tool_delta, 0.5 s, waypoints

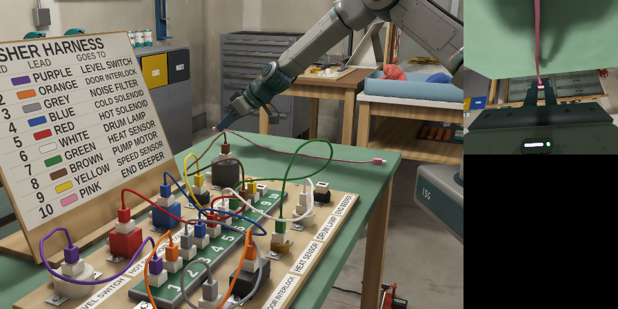R -25 362 1420, -66 69 31, -45 -2 -90, 13. Base. Camera 417, 0 30 95, 100 0 0

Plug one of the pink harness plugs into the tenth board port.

R479588360497542550487 B500500500
